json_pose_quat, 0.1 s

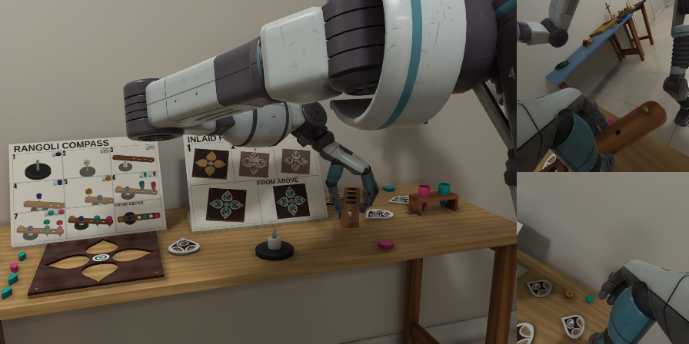R 792 -301 305, 0 0 -100, 100 0 0, 62, tips 21 17 153, 33 99 155, 10 99 155. L 568 10 114, 0 -1 -100, 42 91 -1, 40, tips 22 -30 152, 33 -90 154, 9 -90 154. Base. Camera -558 493 514, 95 -20 -25, -21 -98 -2
{"right": {"position": [0.792, -0.301, 0.305], "rotation": [0.000, -0.707, -0.707, 0.000], "gripper": 0.062, "thumb": [0.021, 0.017, 0.153], "index": [0.033, 0.099, 0.155], "middle": [0.010, 0.099, 0.155]}, "left": {"position": [0.568, 0.010, 0.114], "rotation": [0.003, 0.212, 0.977, -0.006], "gripper": 0.040, "thumb": [0.022, -0.030, 0.152], "index": [0.033, -0.090, 0.154], "middle": [0.009, -0.090, 0.154]}, "base": [0.000, 0.000, 0.000]}

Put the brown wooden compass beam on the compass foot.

{"right": {"index": [0.034, 0.099, 0.155]}, "left": {"position": [0.564, 0.039, 0.117], "rotation": [-0.003, 0.301, 0.954, -0.003], "gripper": 0.025, "thumb": [0.023, -0.055, 0.145], "index": [0.032, -0.077, 0.152], "middle": [0.009, -0.078, 0.151]}}
